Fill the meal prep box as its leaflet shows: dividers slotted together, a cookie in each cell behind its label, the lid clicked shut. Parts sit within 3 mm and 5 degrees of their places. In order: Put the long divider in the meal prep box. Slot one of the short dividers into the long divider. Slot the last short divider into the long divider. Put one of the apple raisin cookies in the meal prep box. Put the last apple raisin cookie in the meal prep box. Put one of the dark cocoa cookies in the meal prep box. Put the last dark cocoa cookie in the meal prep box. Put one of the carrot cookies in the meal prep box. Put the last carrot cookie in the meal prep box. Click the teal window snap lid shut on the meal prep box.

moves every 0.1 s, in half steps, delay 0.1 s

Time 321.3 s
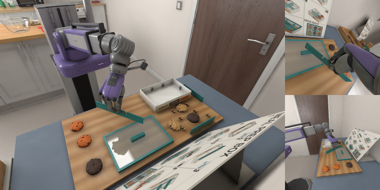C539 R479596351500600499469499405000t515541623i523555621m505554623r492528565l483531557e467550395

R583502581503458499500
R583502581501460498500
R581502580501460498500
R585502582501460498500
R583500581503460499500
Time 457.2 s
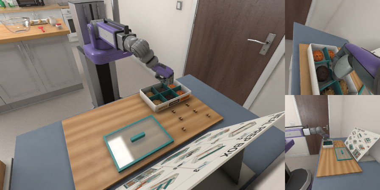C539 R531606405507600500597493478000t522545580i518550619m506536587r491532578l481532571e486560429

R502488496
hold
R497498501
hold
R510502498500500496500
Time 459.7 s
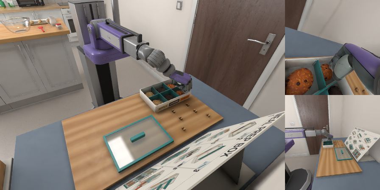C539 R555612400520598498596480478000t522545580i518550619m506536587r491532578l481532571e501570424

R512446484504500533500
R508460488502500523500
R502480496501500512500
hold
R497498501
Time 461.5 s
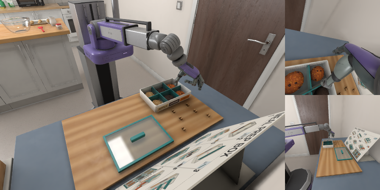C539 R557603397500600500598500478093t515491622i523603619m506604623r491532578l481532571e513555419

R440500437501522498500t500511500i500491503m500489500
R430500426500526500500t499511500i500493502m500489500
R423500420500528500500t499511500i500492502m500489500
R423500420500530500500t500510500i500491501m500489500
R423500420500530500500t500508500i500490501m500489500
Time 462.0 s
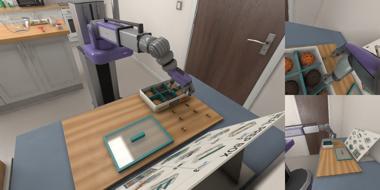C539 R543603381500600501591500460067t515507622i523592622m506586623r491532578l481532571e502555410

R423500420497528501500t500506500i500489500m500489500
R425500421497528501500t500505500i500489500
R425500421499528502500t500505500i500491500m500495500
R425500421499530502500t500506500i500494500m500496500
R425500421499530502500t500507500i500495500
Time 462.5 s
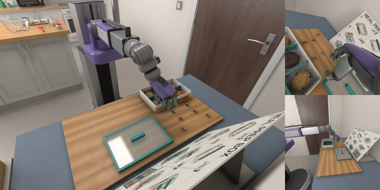C539 R523604361500600501578500438042t515517622i523575623m506572623r491532578l481532571e488556398

R425500421497528501500t500507500i500495500
R424500418498528499500t500502499i500494499m500497499r500499498l501500499
R423500420500530500500i500498500m500500499r500500499l501500500
R430502425499528502500t500500499m500501500
R450516447497520501500t500505499i500499500m500499500r500500499l501500499
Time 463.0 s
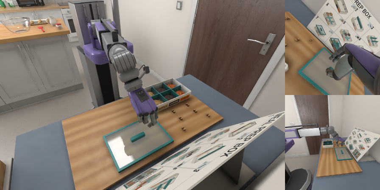C539 R504604340501600501560501420029t515524622i523568623m506568622r491531578l482532570e476556384

R472530471497510501500t500507499i500497499m500497499r500499496l501499497
R490524493m500497499l502499496
Rt500499501i500502500m500502500r500500501l500501502
R499498502m500503501l500501502
hold
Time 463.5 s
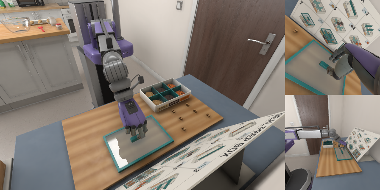C539 R497609333500600500552500415022t515529621i523566622m506567622r492531575l482531567e472560378

Rl501501501
hold
hold
R501498503l500500501
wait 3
Rt504501501i501505501m500501500
Rt527515498i502520500m500513503r499503504l500501502
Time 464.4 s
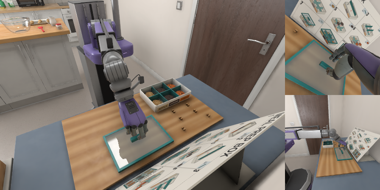C539 R497609333500600500552500415028t515526622i523569623m506569623r491531578l482532570e472560379

Rt546533487i503550488m500538501r496523530l497506514
Rt547551471i502560475m499564487r492570538l488536531
Rt523559459i501548471m498560478r492596516l479573519
Rt495551461r495586487l482579496
Rt485530477m499515488l487554481
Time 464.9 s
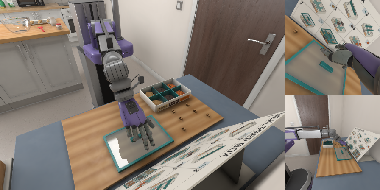C539 R497609333500600500552500415041t571574597i527630603m506629615r484592618l472565601e472560379

Rt491510493i499500500m500503497
Rt496494506i494479518m499484512r500497502l498504496
Rt494479512i490448528m499439519r502460521l501484512
Rt484466512i493424522m500409499r505415511l509446519
Rt473456503i497434508m502414472r507407484l518423499
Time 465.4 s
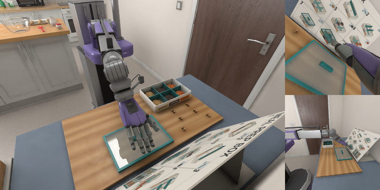C539 R497609333500600500552500415010t556596582i521618612m504623618r483629605l459616586e472560379

Rt472461495i500461498m504450465r507433463l518434480
Rt480474496r504471468l517465470
Rt489490495i500495499m500495491l508490485
Rt495495497i501496499r501497494l502496493
R502488510i501496499m500499498l501499497
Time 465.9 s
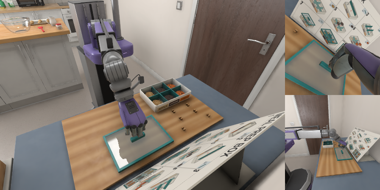C539 R497609333500600500552500415000t524548582i517553620m506537589r491532581l480534575e472560379

R509474527502500501500t499498499i500498499l501499498
R521472553t499499500r500500499l501500497
R535484579504500502500
R541494598504500502500
R545500604504500502500
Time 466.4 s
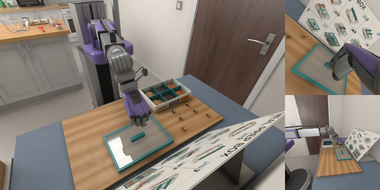C539 R502605342499600501552502415000t522545580i518550619m506536587r492531578l480532571e476557387

R544502606505500504500
R546502607
R545500604505498503500
R545500604505498503500
R545502604505498503500
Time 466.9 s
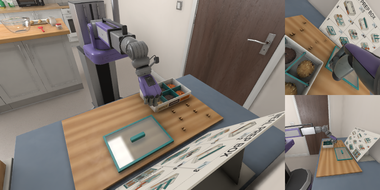C539 R513606369497600504552505415000t522545580i518550619m506536587r491531578l481532571e486556411

R546502607505500503500
R545502604505500503500
R544502602505498503500
R544502602505498503500
R545500604
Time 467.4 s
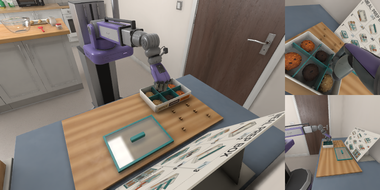C539 R525607396494600507552510415000t522545580i518550619m506536587r491531578l481532571e496557434

R544502602505500503500
R542508596
R531518573504498500500
R516534539
R504538511
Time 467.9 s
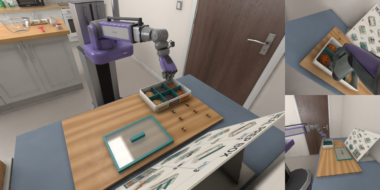C539 R536609420492599510553513416000t522545580i518550619m506536587r491531578l481532571e504558453

R500528500502500501500
R498516499
R498510499
R498506499
R499502497
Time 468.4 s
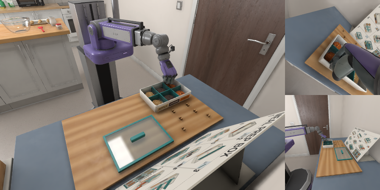C539 R537616422491599511553514416000t522545580i518550619m506536587r491531578l481532571e505563454

hold
R499500497i499505502
R499494497i500501501
R499486497499500497500i499503501
R496472494494500495500i500499500
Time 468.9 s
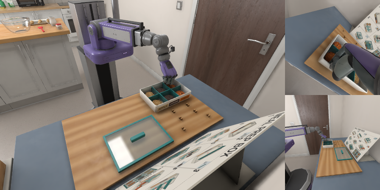C539 R537616421491599511553514416000t522545580i518551620m506536587r491531578l481532571e505563454

R493454488488500492500
R492448485486500489500
R492452485487500489500
R493466488490500493500
hold
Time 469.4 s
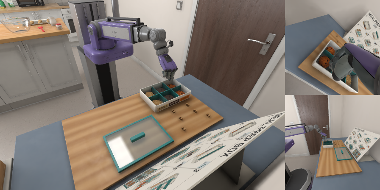C539 R537606418498600502553503416000t522545580i518550619m506536587r491531578l481532571e501558455

hold
hold
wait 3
R496500498
hold
hold
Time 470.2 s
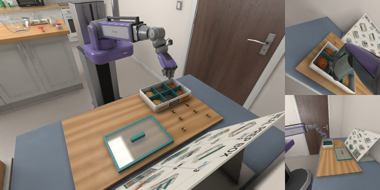C539 R536604417500600500553501415000t522545580i518550619m506536587r491531578l481532571e500557455

hold
R501498498 B499500500
R504498495 B497500500
R509498491 B493499500
R511498486 B490499500
R513498482 B488498500
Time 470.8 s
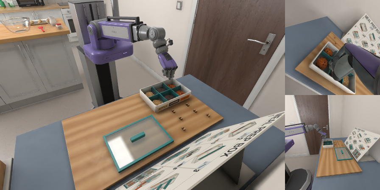C539 R537604417499600500553501415000t522545580i518550619m506536587r491531578l481532571e500557455

R516498481 B487498500
R516498481 B486498500
R515496483 B487499500
R513498486 B489499500
R511500487 B492499500
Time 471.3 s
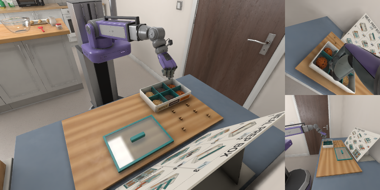C539 R536604417499600500553501415000t522545580i518550619m506536587r491531578l481532571e500556455

R505498494 B495499500
R502498496
hold
hold
R511504486487500494500
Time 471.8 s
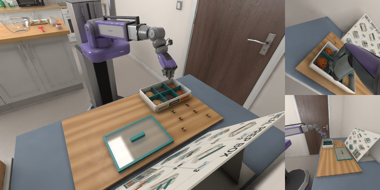C539 R536604417500600500553501415000t522545580i518550619m506536587r491531578l481532571e500556455

R524512474475500488500
R524526474466500483500
R515536483466500483500
R505540494477498489500
R500538500
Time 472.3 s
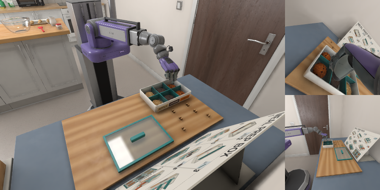C539 R541609411509598480552479418000t522545580i518550619m506536587r491531578l481532571e500566459

R497530501
R497520501
R499512502
R498506504
hold
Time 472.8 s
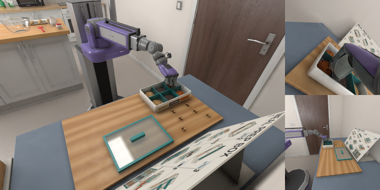C539 R541616411511597476553474419000t522545580i518550619m506536587r491531578l481532571e499573460

R497500501
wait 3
R497500501i500499500
hold
R497498501
R498488499502500501500
R497476496505500503500
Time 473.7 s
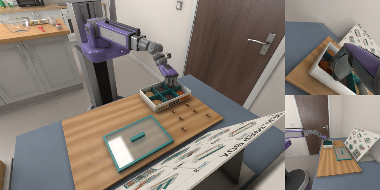C539 R541616412511597476553474419000t522545580i518550619m506536587r491531578l481532571e499574461

R496458485518502509500
R495444478529502514500
R498442477531500513500
R496452480526500510500
R496470489517500506500
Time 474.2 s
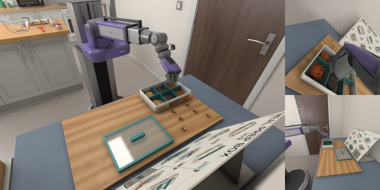C539 R541605408502600495553495416000t522545580i518550619m506536587r491531578l481532571e503560451

hold
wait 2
Rt499500502i500503501m500500501
Rt499498513i499511503m500503506
Rt496480535i501529504m499524528
Rt494458539i504543501m498544534l501500500
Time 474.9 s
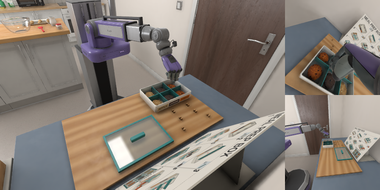C539 R540603408500600500553500415000t521545583i517553620m506536588r491531578l481532571e504555447

Rt495447528i504537499m499556527
Ri505526496m501542511
Rt499480501m502523502l501500500
Ri503507498m502513499
Ri501503499m501509499
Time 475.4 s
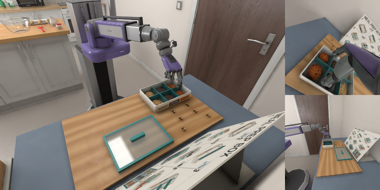C539 R540603408500600500553500415092t515492623i523601620m505596623r491531578l481532571e504555447

R491498487t500503500i501496502m500496500
R477500464t500507500i500491503m500489500
R462500437t500510500i500489503m500488500
R451500418t500510500i500489503m500490500
R446500409500502500500t500510500i500490502m500490500
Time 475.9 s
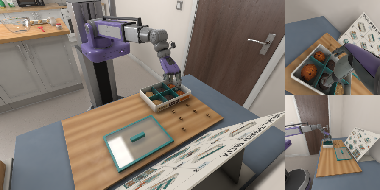C539 R537603401500600500553500415082t515497622i524595622m506593623r491531578l481532571e501556441

R445500408t500511500i500489501m500489500
R443500407t500510500i500490500m500489500
R443500407t500508500i500491500m500489500
R445500408t500507500i500492500m500489500
R445500408t500507500i500492500m500495500
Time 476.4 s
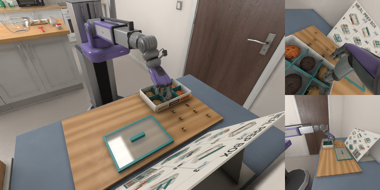C539 R523604378500600501553500415052t515512622i524579623m506577623r491531578l481532571e491556420

R445500408497502501500t500507500m500496500
R445500408t500508500i500495500m500498500
R445500408t500508500
R445500408t500502499i500496499m500497499r500500499l501500499
R445500408500502500500t500501500i500499500m500499500r499500500l501500500
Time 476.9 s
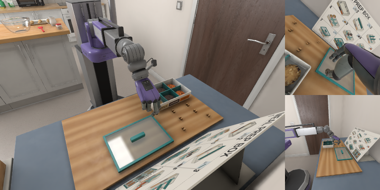C539 R509604354500600500552500415032t515523623i524570623m506569623r491531578l481532571e481556398

R445500408t500502499i500499500r499500500
R454510426i500501500m500501500r500500501
R471526455
R486528482
R495516496r500500499
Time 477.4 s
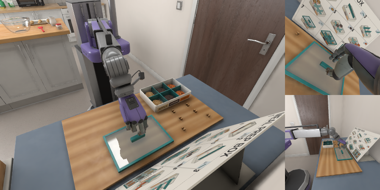C539 R497607334500600501552501414028t516526622i524569623m506569623r491531579l482532570e472558379

R497502501
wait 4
R499496502
hold
R498496504
hold
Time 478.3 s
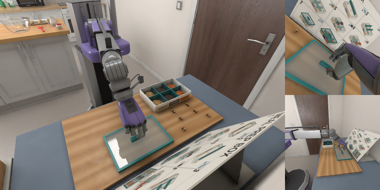C539 R497609333500600500551500414028t516526621i524569623m506569623r491531578l482532570e471560379

hold
hold
R500514500
R500528500
R499536502
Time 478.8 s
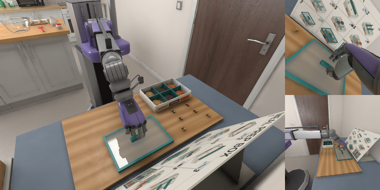C539 R497611333500600500551500414028t516526621i524569623m506569623r491531578l482532570e471561379

R499530502
R497520501
hold
hold
Ri500499500m500499500
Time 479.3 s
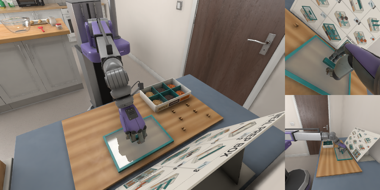C539 R497617333500600500551500414028t516526621i524569623m506569623r491531578l482532570e471567379

Rt499504500i500496500m500496500
Rt499508501i500493500m500492501
Rt500510500i500495500m500496500
Rt500504500i500495499m500495500
Rt500504500i500496499m500496500
Rt500503499i500498500m500497499
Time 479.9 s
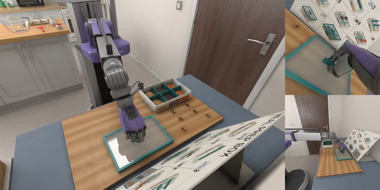C539 R497617333500600500551500414014t515533622i524562623m506563623r491531578l482532570e471566379

Rt501509497i499497500m500496498r500499496l501499497
Rl502499496
Rt501509497i499496499m500495498r500499496
Ri499495499m500494498r500499496l502500496
Rr500499496l502499496
Rr500499496
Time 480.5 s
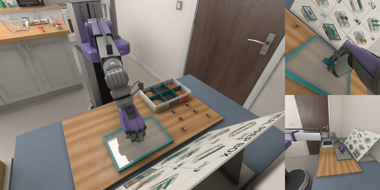C539 R497617333500600500551500414012t515534622i523562623m507562623r492530574l483531566e471567379

Ri500496499r500499496l501499496
R499480502
R499450502t501509497r500499496l500500497
R503424512r500499496
R511410528
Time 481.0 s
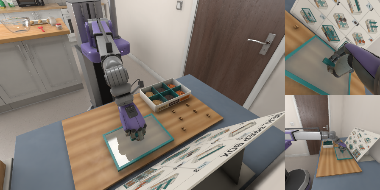C539 R497613333500600500551500414012t515534622i524561623m507561623r492529569l484530560e471563379

R526426553m499495498r500500496l500501499
R541458580
R549488600
R551496605
R549498604r500500497l501500499
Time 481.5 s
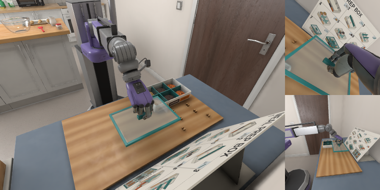C539 R505599348500600500551500414012t515534622i524561623m506561623r492528566l483531558e477551393

R551498605
R551498605
R551496605
R551496605
R550498602
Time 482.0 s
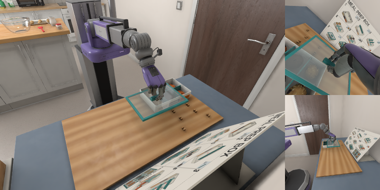C539 R518599375500600500551500414012t515534622i524561623m506561623r492528564l483530556e488552418

R543504590
R532514567
R518518540
hold
hold
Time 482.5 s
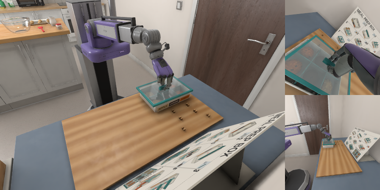C539 R528602394500600500551500414012t515534622i524561623m506561623r492528564l483530556e495554436

hold
hold
hold
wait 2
R503500512
R506504523498498499500
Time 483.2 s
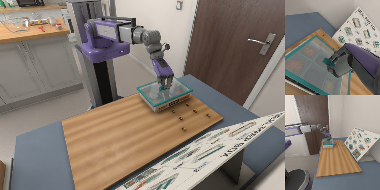C539 R528602395500600500551500414012t515534622i524561623m506561623r492528564l483530556e495554436

R507506526
R506506519
R504506511
R500506504
R497512501
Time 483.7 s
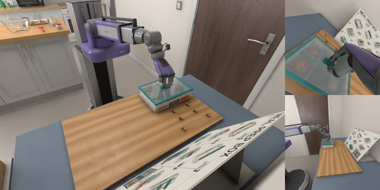C539 R530604399500600499552499415012t515534622i524561623m506561623r492528564l483530556e496556440

R496516500
hold
R498502499
hold
hold
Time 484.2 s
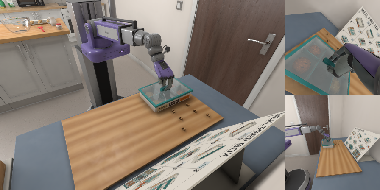C539 R530607399500600500552500415012t515534622i524561623m506561623r492528564l483530556e496559440

R497496501
R497500501
R497508501
R498516499499500502500
R498520499
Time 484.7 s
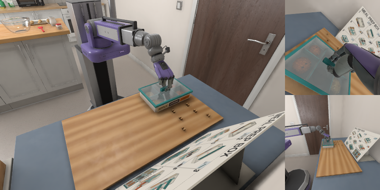C539 R530607399500600499552499415012t515534622i524561623m506561623r492528564l483530556e496559440

R498522499
hold
R498516499
R498508499
R498500499
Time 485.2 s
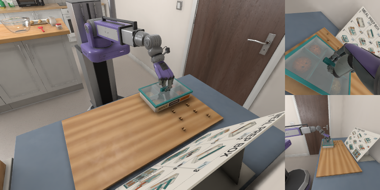C539 R530608399500600499552499415012t516535621i524562623m506561623r492528564l483530556e497560440

R498492499
R498488499
hold
R496492498498500499500
hold
